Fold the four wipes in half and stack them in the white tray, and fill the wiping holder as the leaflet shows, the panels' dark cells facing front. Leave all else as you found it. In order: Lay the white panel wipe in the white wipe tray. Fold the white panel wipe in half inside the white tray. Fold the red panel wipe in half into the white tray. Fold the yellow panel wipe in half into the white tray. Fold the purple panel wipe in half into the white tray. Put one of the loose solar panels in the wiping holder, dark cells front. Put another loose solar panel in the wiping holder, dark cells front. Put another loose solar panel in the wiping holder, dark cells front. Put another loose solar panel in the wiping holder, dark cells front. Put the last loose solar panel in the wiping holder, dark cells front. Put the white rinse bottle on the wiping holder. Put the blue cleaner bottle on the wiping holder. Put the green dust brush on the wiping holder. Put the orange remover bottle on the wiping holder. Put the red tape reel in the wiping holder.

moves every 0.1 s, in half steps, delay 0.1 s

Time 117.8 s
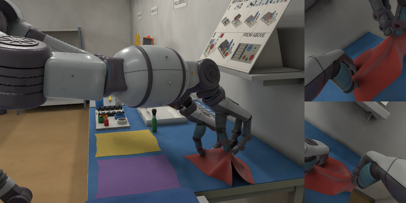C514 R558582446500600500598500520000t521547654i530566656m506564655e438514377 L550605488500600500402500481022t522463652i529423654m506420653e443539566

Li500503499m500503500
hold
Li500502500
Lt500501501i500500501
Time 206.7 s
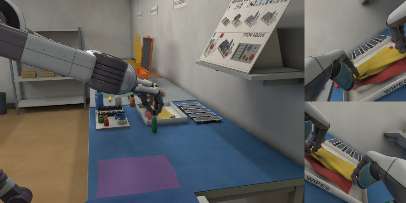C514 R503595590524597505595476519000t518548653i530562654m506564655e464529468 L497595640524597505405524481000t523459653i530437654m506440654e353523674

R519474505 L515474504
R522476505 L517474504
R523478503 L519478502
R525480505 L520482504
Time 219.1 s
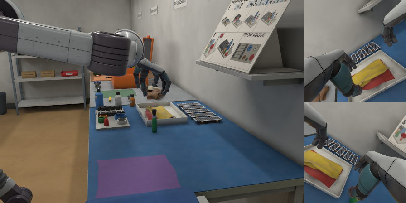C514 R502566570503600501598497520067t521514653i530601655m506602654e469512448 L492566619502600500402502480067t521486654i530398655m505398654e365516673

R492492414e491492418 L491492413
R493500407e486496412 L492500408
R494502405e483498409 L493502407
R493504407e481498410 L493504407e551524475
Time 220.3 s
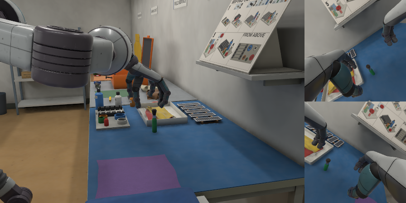C514 R497566511501600500598499520068t521514653i530602655m506602654e451509391 L487566561500600500402500480068t521486654i530398655m505398654e398532652

R493502407e443486418 L493502407e561524441
R493504407e440486421 L493504407e560524438
R493502407e436484423 L493500407e558522434
R493502407e431484426 L493502407e557520430
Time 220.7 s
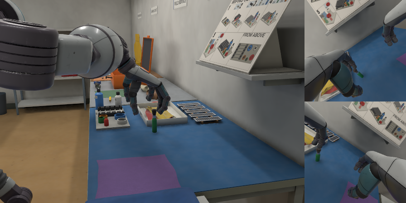C514 R495566491501600500598499520068t521514653i530602655m506602654e438506374 L485566541500600500402500480068t521486654i530398655m505398654e411537639

R493502407e429482429 L493502407e554518428
R493502407e428480434 L493502407e552518426
R493504407 L490504407e550518422
R493504407 L492504408e547516422
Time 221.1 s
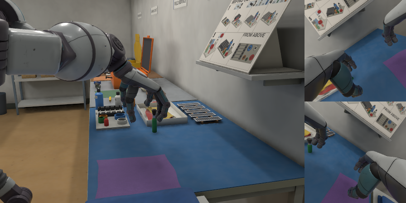C514 R494567474501600500598499520068t521514653i530602655m506602654e426503363 L484567523500600500402500480068t521486654i530398655m505398654e420540627

R492512414 L494514415e538516428
R494526425 L495526424
R495542437 L498542436
R496554445 L497552446500502497500
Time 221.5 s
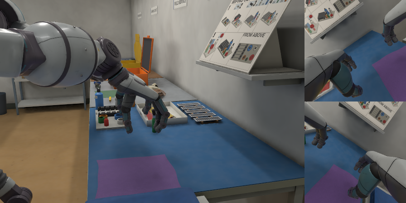C514 R492572455501600500598499520068t521514653i530602655m506602654e408499351 L482572504500600500402500480068t521486654i530398655m505398654e429545608

R495558449 L497560449
R495558449 L497558449e503526458
R494558447 L496558448e504522457
R494560447501500498500 L496558448e500524456
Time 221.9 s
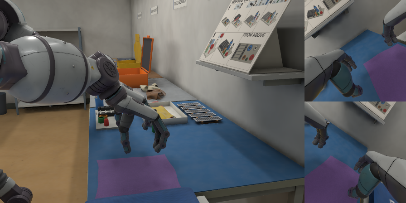C514 R491583445500600500598500520068t521514653i530602655m506602654e402500348 L482583495501600500402501480068t521486654i530398655m505398654e429550602

R496558448 L497560446e498528455
R493556451 L497558449e497526456
R494548459 L496548461e496522463
R498532470 L498532470500500497500
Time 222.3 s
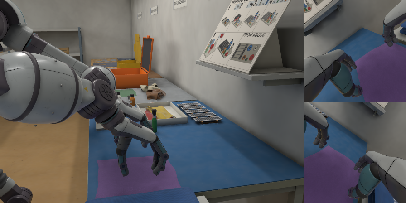C514 R490596434501600500598499520068t521514653i530602655m506602654e395500345 L481596483501600501402501481068t521486654i530398655m505398654e429556590

R497518485 L499516486
hold
hold
hold
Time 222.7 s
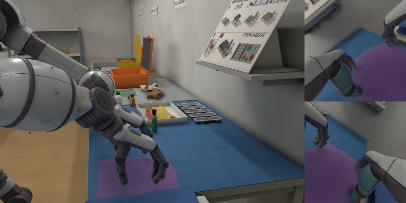C514 R490598432501600500598499520068t521514653i530602655m506602654e394500344 L481598481502600500402502480068t521486654i530398655m505398654e428557589

R500504500 L503506500
R501510498 L504512498
R503518497 L505518497
R504522495 L507522495
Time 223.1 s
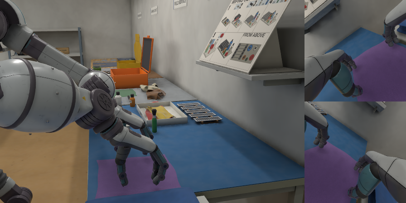C514 R490600431501600500598499520068t521514653i530602655m506602654e395501345 L482600481502600500402502480068t521486654i530398655m505398654e428558588

R503522497 L505522497
R501520498 L506518499
R501514498 L503512500
R501508498 L500508500
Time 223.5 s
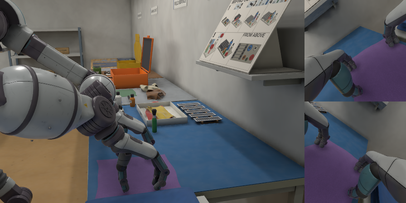C514 R490604431501600500598499520068t521514653i530602655m506602654e396502345 L483604481502600501402502480068t521486654i530398655m505398654e427559588

R500506500 L500506500
L500506500
R500504500
R500504500
hold
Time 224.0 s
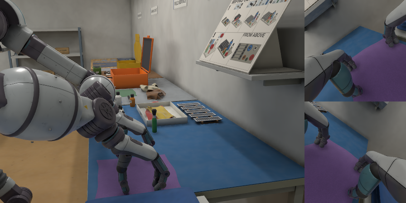C514 R490605431501600500598499520068t521514653i530602655m506602654e396503345 L483605480501600500402501481068t521486653i530398655m505398654e427560587

Lt501500499
Lm501499500
L500504500
R500502500 Lt501500500
hold
Rt501500499m500501500
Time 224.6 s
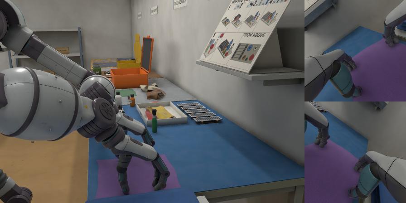C514 R490605431501600500598499520068t521514653i530602655m506602654e396503345 L483605480502600500402502481068t521486653i530398655m506398654e427560587

Lt501500501
hold
Rt500503500i500498500m500499500 Lt501498501i500502500m500501501
Rt500507501i500495500m500495500 Lt501494500i500505500m499505500
Rt500510501i500492500m500491500 Lt500491500i500508500m499508500
Rt500511500i500490500m500489500 Lt500488500i500510500m500511500
Rt500511500i500489500m500489500 Lt501501500i500511500m500512500
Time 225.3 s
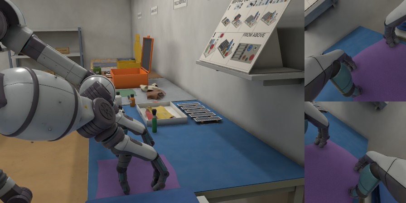C514 R490605431501600500598499520059t521518653i530597655m506598654e396503345 L483605480501600500402501481063t521485653i530403655m506402655e427560587

Rt500510500i500489500m500489500 Li500511500m500511500
Rt500501500i500495500m500494500 Lt501499500i500501500m500501500
Rt500497500i500495500m500495500 L502504501t501493499i500502499m500500499
Rt500503499i500498499m501500500 Lt501488499i500504499m500501499
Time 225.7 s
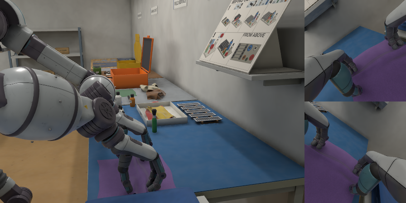C514 R490605431501600500598499520040t521524654i530585655m506584654e396502346 L483605480502600500402502481051t521484653i530413655m506413655e427560588

Rt501508499i500496499m500499500 Lt501488499i500505499
Rt501511498i500495498m500498499 Lt501489499i500504499
Ri500495499 Lt501491499i500504499m500503499
Rt500507499 Lm500503500
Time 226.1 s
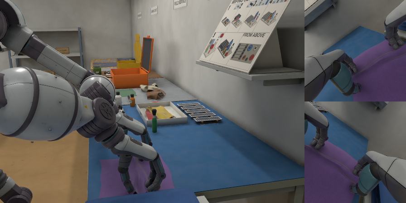C514 R490605431501600500598499520032t522529653i530581654m506583654e396503345 L483605480501600500402501481039t522475653i530417654m506414654e427560588

Rm500499500 Lt500494500i500503500m500503500
Ri500498500m500498500 Lm500502500
Rt500502500i500498500 Lt500494499i500503500m500503500
Rt500503500i500497500m500498500 Lt500494499i500503500m500503500
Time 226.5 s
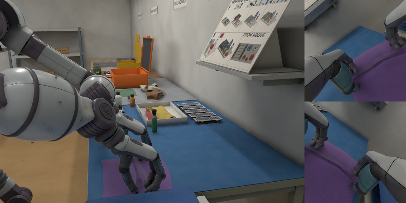C514 R490605431501600500598499520023t522535652i530577653m506581654e396503345 L483605480501600500402501481032t522472653i530421653m506418654e427560588

Rm500498500 Lt500494499i500503500m500503500
Rt500503500i500497500m500498500 Li500503500m500503500
Rm500497500 Lt500495500
Lt500495500i500502500m500502500
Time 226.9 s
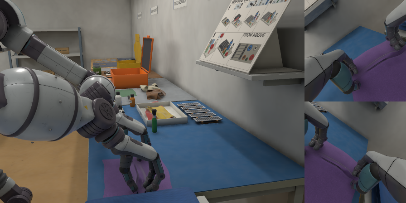C514 R490605431501600500598499520017t522538652i530574653m506578654e396503345 L483605480501600500402501481025t522468652i530424653m506421654e427560588

Rt500499500 Lt500494500i500502500m500502500
Rt499498501i500500501 Lt500494499i500503500m500503500
Rt499497501i500501501m500500501 Lt500496499i500501500
hold
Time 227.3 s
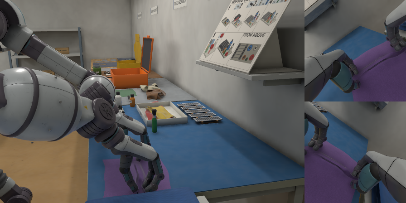C514 R490605431501600500598499520016t522538652i530573654m506576654e396503345 L483605480501600500402501481019t522465653i530427653m506424654e427560588

Rm500499500 Lt500499500
Lt500500501
Li500499501
hold
Li500500501
Rt500499500i500499500 Lt500499499i500501500m500502500
Rt500503500i500497500m500499500 Lt500495499i500504499m500503500
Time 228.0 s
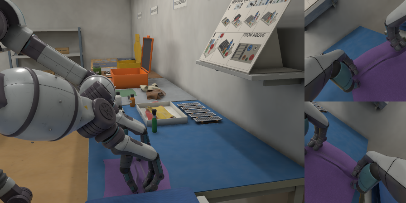C514 R490605431501600500598499520016t522538653i530574654m506575654e396503345 L483605480501600500402501480019t522465653i530427654m506425654e427560588

Rt500506499i500495499m500497500 Lt500492498i500505498m500504499
hold
Rt500506499i500496499m500497500 Li500503499
Rm500498499
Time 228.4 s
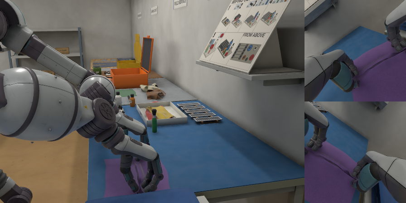C514 R490605431501600500598499520008t522542652i530569653m506573654e396503345 L483605481502600500402502481011t522461652i530431653m506429653e427560588

Rm500498499 Lm500501500
Rt500503499i500497499m500498499 Lt500497499
Rm500498500 Lm500501500
Lt500497500
hold
Li500502500m500502500
Lt500497499
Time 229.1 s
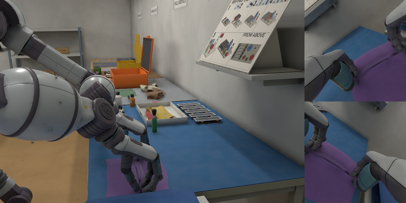C514 R490605431501600500598499520004t522545651i530567653m506570653e396503345 L483605481502600500402502480007t522458652i530432653m506429654e427560588

Li500503500
Lt500496500m500503500
Lt500497500
Lt500496499i500503499
Lt500495499m500504499
Li500502500
hold
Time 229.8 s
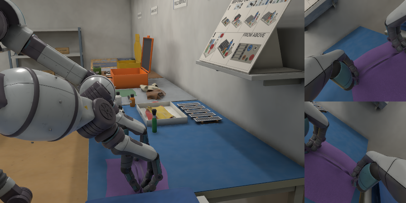C514 R490605431501600500598499520004t522545651i530567653m506570653e396503345 L483605481502600500402502481001t522455652i530435653m505431654e427560588

Li500502500
Lt500498499i500502499m501503499
hold
Lt500498500
hold
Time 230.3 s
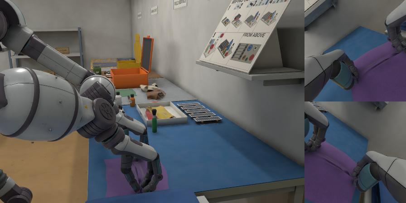C514 R490605431501600500598499520004t522545651i530567653m506570653e396503345 L483605481502600500402502480000t522452652i530437653m506433654e427560588

hold
Li500502500
Lm500503499
R500498500 L498500499e504494501
R500494500 L498496499t500498499
R500490500 L498492499m500503499
R500488500 L498488499i499502500
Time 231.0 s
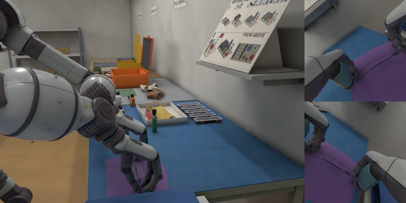C514 R490605431501600500598499520003t522545651i530567653m506570653e396502345 L483605481502600500402502480000t522452652i530437653m506435653e427559588

R500488500 L500488500
hold
L500498500t501497500i500503499
Lt500504502i501498501m500498502
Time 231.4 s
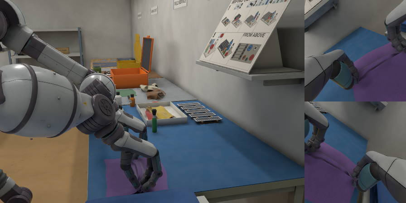C514 R490602431501600500598499520003t522545651i530567653m506570653e395502345 L483603481502600500402502481000t521453651i529437654m506436653e428559588

Rt500502500 Lt500500502i501502501m500501502
Lt500497501m500503501
Rm500499500 Lt500494500m500504500
Rt500503500i499498500 Lt500493500
Lt500493500
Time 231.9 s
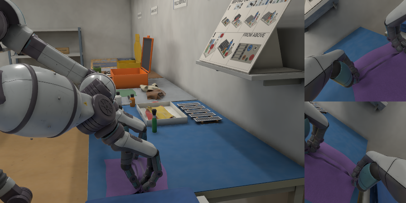C514 R490602431501600500598499520002t522546652i530567653m506569653e395502345 L483603480502600500402502480000t521453654i531438655m506438655e428559588

Rt500503499i500497500m500498500 Lt501495499
Rt500504499i500496499 Lt501493497i499505498m500503498
Rm500498500 Lt501489496i499508497m500504498
R500498500i500496499 Lt501490497i499507498m500502499
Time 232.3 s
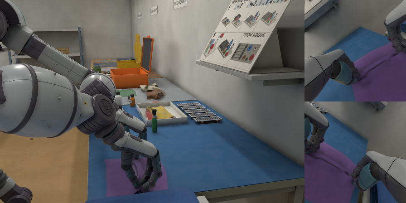C514 R490602431501600500598499520001t522546652i530566654m506568654e395502345 L483603480502600500402502480000t521450654i530437655m506439654e428559588

R500496500 Lt501503499i500494501m500490501
R501492498t501505499m500498500 L500498500t501519500i500481501m499480501
R501488498i500496499 Lt501522500i501473500m500472500
R500484500m500498499 L500496500t500522500i499479500m500482499
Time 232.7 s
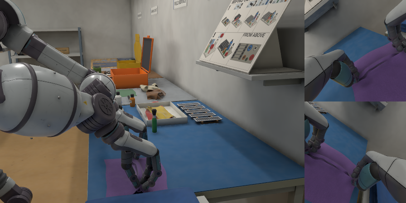C514 R490601431501600500598499520000t522546652i530566654m506567654e395501345 L483602480502600500402502480015t521460654i530425656m505425655e428559588

R502484501t500506498i500495498m500498499 L500496500t500514500i499487499m501487500
R502484501 L500496500t500507500m500494500
R500486500 L500496500m500496500
R500486500 L500496500
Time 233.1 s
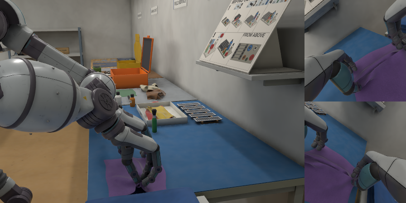C514 R491598431501600500598499520000t522546652i530566654m506566654e394500344 L483602480502600500402502481050t521477654i530407655m506408655e428558588

R500484500i499495499 L500496500
R500484500 L500496500
R500484500 L500496500
R500486500i500495498m500499500
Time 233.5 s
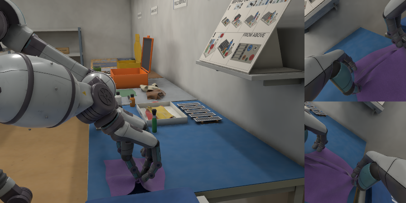C514 R491595431501600500598499520000t521547652i530565655m506566654e393499344 L483600480502600500402502481051t521478654i530407655m506407654e428558588

R503488500 L500498500
R503492500i500495498
hold
hold
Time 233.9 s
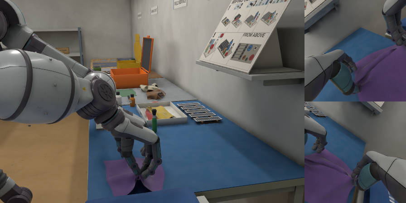C514 R491593431501600500598499520000t521547652i530565654m506565654e393499344 L483600480502600500402502480051t521478654i530407655m506407654e428558588

R499496502
R499490502 L500498497
R500484500 L499498494
R499482502 L501498493
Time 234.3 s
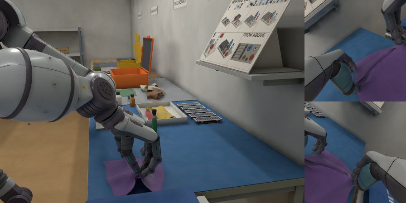C514 R491591431501600500598499520000t521547652i530565654m506565654e393498344 L483600480502600500402502480051t521478654i530407655m506407654e428558587

R499480502 L501498493
R500480503 L498498493
R502480501 L498498493
R502480501 L498498493
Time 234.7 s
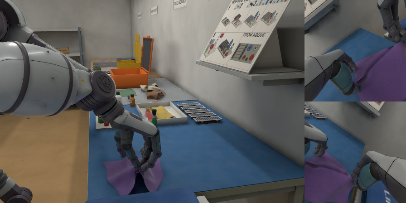C514 R491586432501600500598499520000t521547652i530565654m506565654e392497343 L483600479502600500402502480051t521478654i530407655m506407654e429558586

R500478500 L501498493
R499480502 L501498493
R499484502 L499498494
R500488500 L498500496
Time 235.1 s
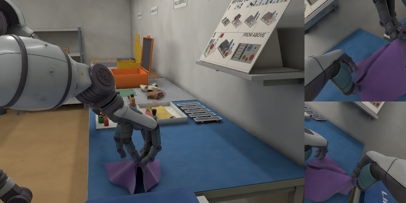C514 R491583432501600500598499520000t521547652i530565654m506565654e391496343 L483599477502600500402502481051t521478654i530407655m506407654e429558585

R500494500
L500500500
hold
hold
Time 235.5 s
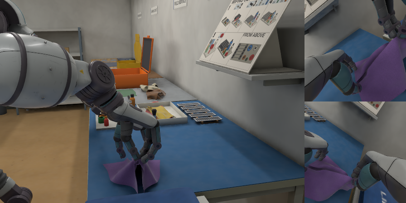C514 R491581432501600500598499520000t521547652i530565654m506565654e391496343 L483599477502600500402502480051t521478654i530407655m506407654e429558584

hold
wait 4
Lt500499500i500501500m500501500
L501502498t500502500i500497500m500497500
L503504497t500505500i500495500m500495500
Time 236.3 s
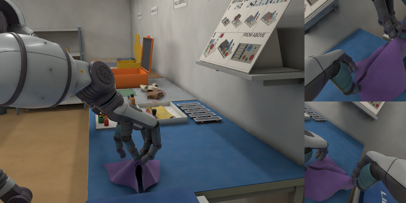C514 R491582432501600500598499520000t521547652i530565654m506565654e391496343 L483599477502600500402502480051t521478654i530407655m506406654e429558584

L505506494
L506506492e506494492
L508506491
L506506492
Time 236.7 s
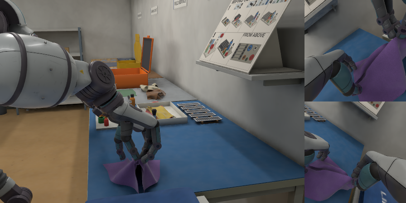C514 R491582432501600500598499520000t521547652i530565654m506565654e391496343 L484600476502600500402502480060t521482654i530402655m506402654e429558583

L503506493
L502504494
hold
hold
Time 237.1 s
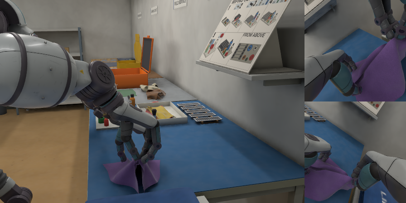C514 R491582432501600500598499520000t521547652i530565654m506565654e391496343 L485601474502600500402502481060t521482654i530402655m506402654e430558581

hold
L502504501
L500508500
L500512500
L500514500
